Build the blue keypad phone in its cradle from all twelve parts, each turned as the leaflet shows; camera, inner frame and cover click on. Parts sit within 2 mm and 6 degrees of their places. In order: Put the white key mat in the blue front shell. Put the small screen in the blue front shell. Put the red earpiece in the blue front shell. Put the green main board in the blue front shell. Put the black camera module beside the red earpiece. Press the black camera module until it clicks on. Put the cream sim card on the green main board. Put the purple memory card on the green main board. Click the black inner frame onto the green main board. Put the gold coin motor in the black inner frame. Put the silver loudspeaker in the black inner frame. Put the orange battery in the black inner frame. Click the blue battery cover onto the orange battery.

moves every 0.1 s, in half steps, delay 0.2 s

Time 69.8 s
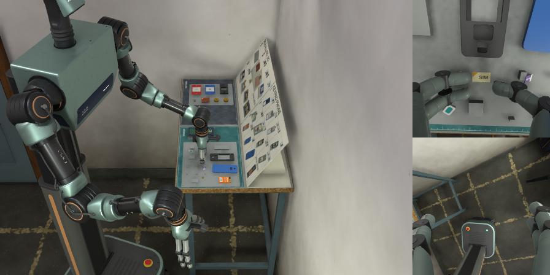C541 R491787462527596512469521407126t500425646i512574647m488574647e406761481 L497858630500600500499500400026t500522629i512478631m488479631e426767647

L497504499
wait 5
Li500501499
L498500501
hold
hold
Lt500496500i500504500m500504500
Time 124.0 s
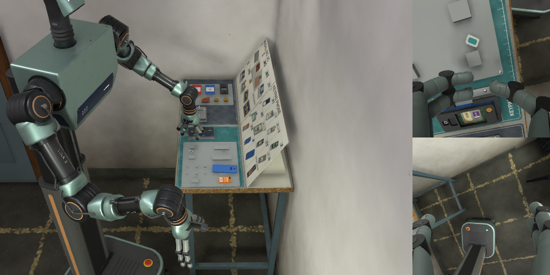C541 R491787462527596512469521407126t500425646i512574647m488574647e406761481 L483850648500600494410503544019t500519630i512483630m488483631e417752673

L495522461495522498500
L496522480497512499500
L498518490499506498500
L499512496
hold
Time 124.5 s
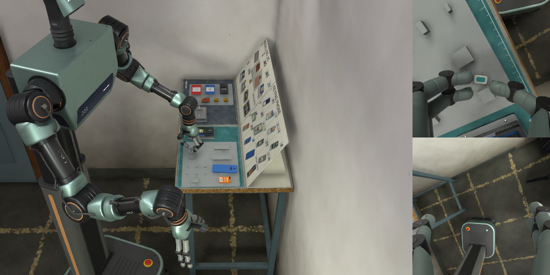C541 R491787462527596512469521407126t500425646i512574647m488574647e406761481 L483855641501600491418505557019t500519630i512482630m488483631e415759665

hold
L497498499
hold
L497500499
L498504501501498502500
L498508501
L497510499
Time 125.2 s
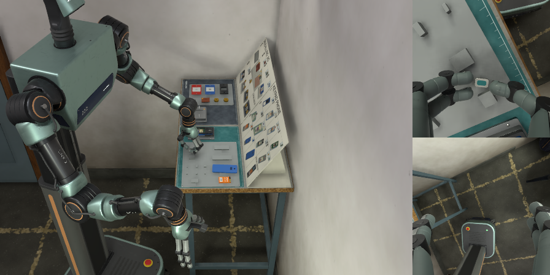C541 R491787462527596512469521407126t500425646i512574647m488574647e406761481 L483856641500600491418505556019t500519630i512482630m488483631e415759663

L497512499
L498512501
hold
hold
hold
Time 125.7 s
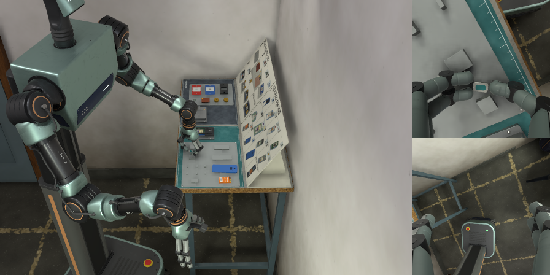C541 R491787462527596512469521407126t500425646i512574647m488574647e406761481 L483860641500600492417505556019t500519630i512482630m488483631e416761661

Lt500494500i500505500m500505500
hold
Lt500494500i500505500m500505500
Lt500501499i500505500m500501499
Lt500501499i500505500
Li500505500
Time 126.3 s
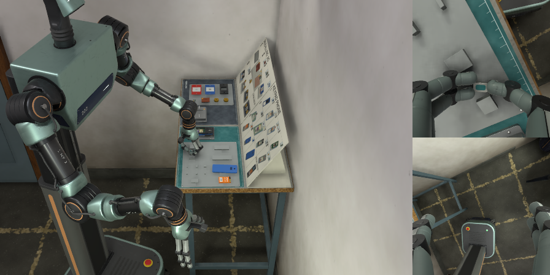C541 R491787462527596512469521407126t500425646i512574647m488574647e406761481 L483859641500600492417505556012t500516630i512489631m488485631e416761661

Li500505500
Li500505500
Lt500498499i500500499
hold
Lm500502500
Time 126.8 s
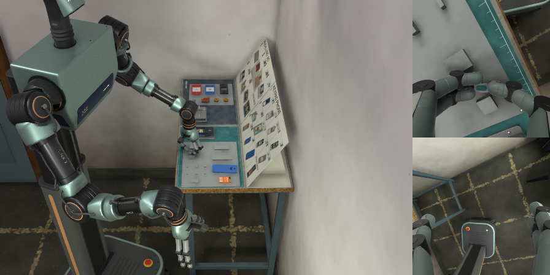C541 R491787462527596512469521407126t500425646i512574647m488574647e406761481 L483859641500600492417505556009t500516630i512494630m488485631e416761661

Li500499500
Lt500498500m500503499
hold
hold
L498490501
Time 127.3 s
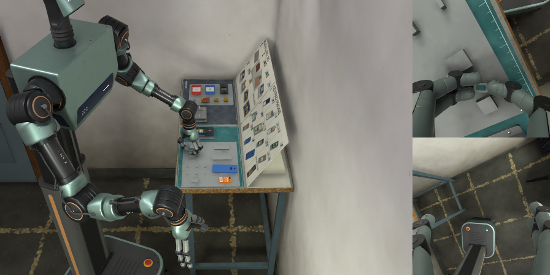C541 R491787462527596512469521407126t500425646i512574647m488574647e406761481 L483859641500600492417505556010t500516630i512493630m488485631e416761661

L498480501500502500500
L503470507500506500500
L509462518500516500500
L520460539501534497500
L531464563503552497500
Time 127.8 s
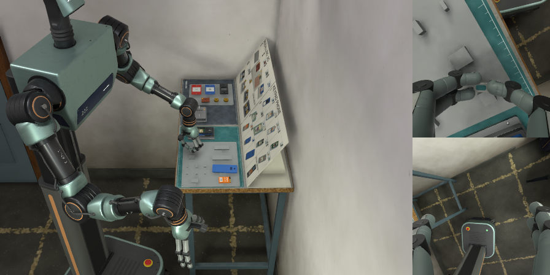C541 R491787462527596512469521407126t500425646i512574647m488574647e406761481 L484854642500600492421505561010t500516630i512493630m488485631e416758666

L543472582503566497500
L551482590504574499500
L547492585504572499500
L540500574504564499500
L529506557502550499500
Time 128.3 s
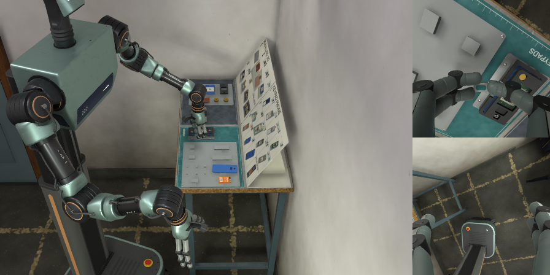C541 R491787462527596512469521407126t500425646i512574647m488574647e406761481 L495848663498600495467504594010t500516630i512493630m488485631e427751674

L521508543502538499500
L514512531501528497500
L510514520501520497500
L505512513502512499500
L502510506502508499500
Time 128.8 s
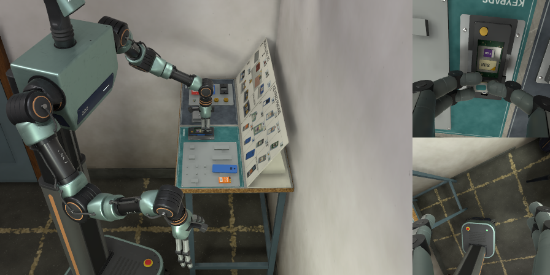C541 R491787462527596512469521407126t500425646i512574647m488574647e406761481 L501852674497600497500503600010t500516630i512493630m488485631e435751671

L499506503
hold
L497498499
hold
hold
hold
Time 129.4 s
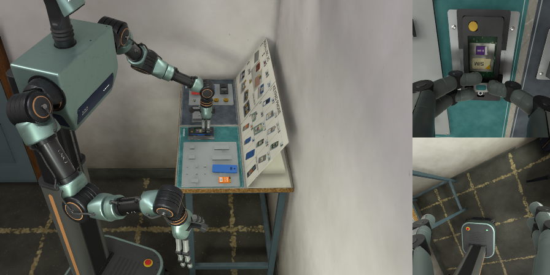C541 R491787462527596512469521407126t500425646i512574647m488574647e406761481 L502853675497600497503503600010t500516630i512493630m488485631e436752669

hold
L497500499501500502500
L497504499
L498506501
hold
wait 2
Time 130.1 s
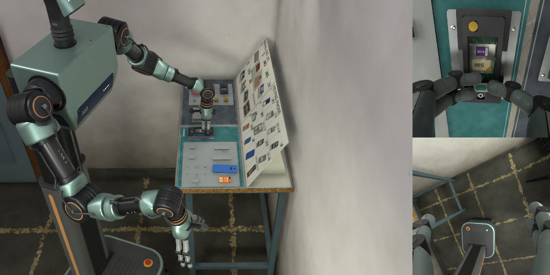C541 R491787462527596512469521407126t500425646i512574647m488574647e406761481 L502854675497600498503502600010t500516630i512493630m488485631e437753668

Lt500499499m500502499
Lt500501500m500501500
Lt500502500i500498500m500498500
Lt500503500i500497500m500497500
hold
L497498499
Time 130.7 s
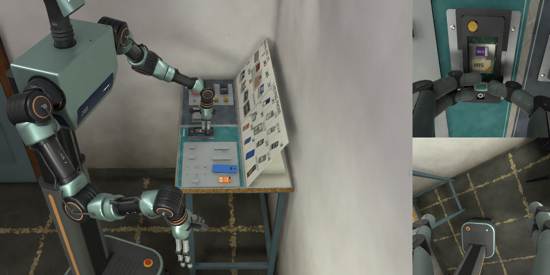C541 R491787462527596512469521407126t500425646i512574647m488574647e406761481 L502854675497600498503502600012t500517630i512491630m488484631e437753668

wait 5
L497498497
hold
hold
hold
L499488496t500508501i500488501m500492500
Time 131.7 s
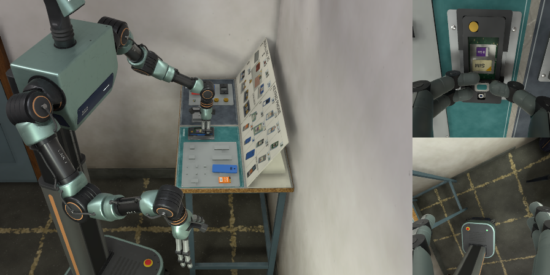C541 R491787462527596512469521407126t500425646i512574647m488574647e406761481 L502854675497600498503502600015t500519630i512490630m488482631e436753668

L500478489t500510501i500487501m500490500
L505476474t500506500m500494500
L509480453t500501499m500499499
L516484422501498497500
L523486401
L527488384502498499500t500499500m500501500
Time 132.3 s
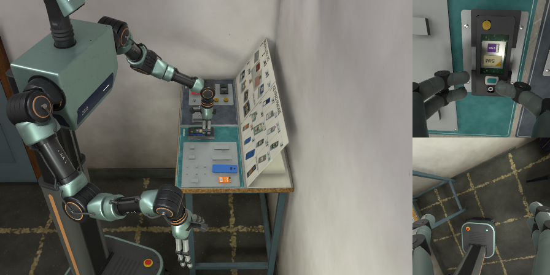C541 R491787462527596512469521407126t500425646i512574647m488574647e406761481 L504850665497600498502502600032t500526630i512477631m488475631e435754668

L529492379502498499500
L528496377504498499500
L529498372
L528500377501500497500
L528502377501498497500
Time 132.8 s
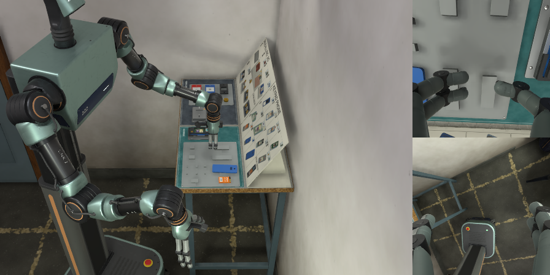C541 R491787462527596512469521407126t500425646i512574647m488574647e406761481 L511849637498600500501500600031t500525629i512477631m488476630e439764647

L527506379
L524510392502498499500
L520512408
L517512429501500497500
L512512450501500497500
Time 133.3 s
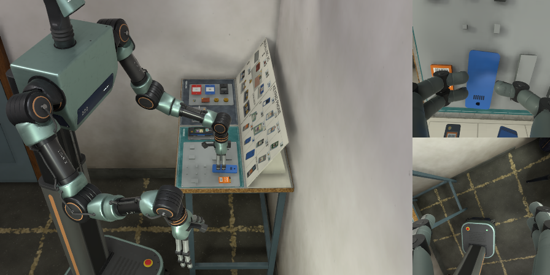C541 R491788462527596512469521407126t500425646i512574647m488574647e406761481 L519851604499600501499499600031t500525630i512477631m488476630e446767623

L506514465
L502514478
L501512487
L500506494
hold
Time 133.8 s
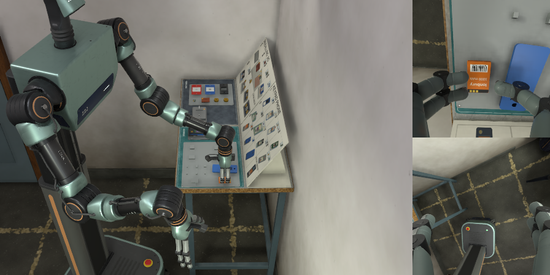C541 R491787462527596512469521407126t500425646i512574647m488574647e406761481 L522855595500600502499498600031t500525630i512477631m488476630e451765615

hold
hold
hold
L500498504
hold
hold
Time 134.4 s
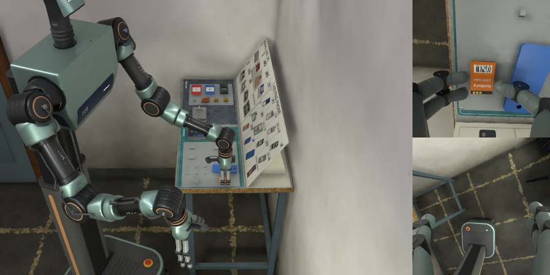C541 R491787462527596512469521407126t500425646i512574647m488574647e406761481 L522856595500600502499498600031t500525630i512477631m488476630e451765615

hold
L499500503
L499504503502500499500
L499508503
L497510499
L498510501
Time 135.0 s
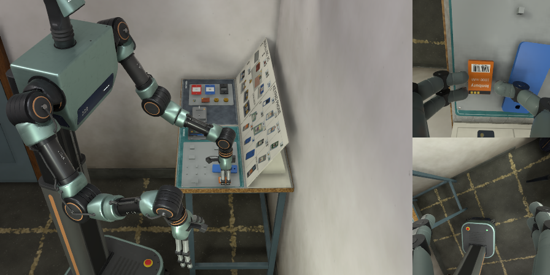C541 R491787462527596512469521407126t500425646i512574647m488574647e406761481 L522857595500600503499497600031t500525630i512477631m488476630e452765614

L496510501
L496506501
L498500501
hold
hold
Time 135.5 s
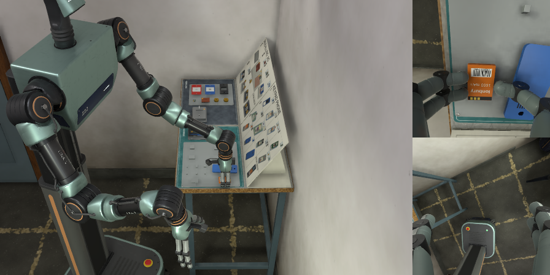C541 R491787462527596512469521407126t500425646i512574647m488574647e406761481 L522859595500600503499497600031t500525630i512477631m488476630e453764614

Lt500495500i500505500m500505500
hold
Li500505500m500505500
Lt500500499i500501499m500501499
Lt500499498i500502499
hold
Li500501499
hold
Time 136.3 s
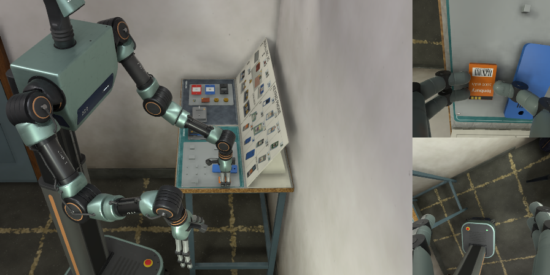C541 R491788462527596512469521407126t500425646i512574647m488574647e406761481 L522859595500600503499497600028t500524629i512479631m488479630e453764614

hold
L498490501
L497480503
L494472513
L489470526
L481468549
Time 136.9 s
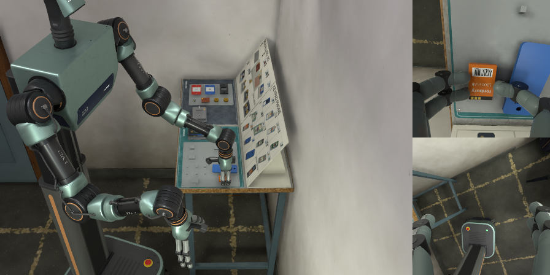C541 R491788462527596512469521407126t500425646i512574647m488574647e406761481 L521855597500600503499497600028t500524629i512479631m488479630e451765615

L471470574
L464476598
L460480615
L456486623
L456490623
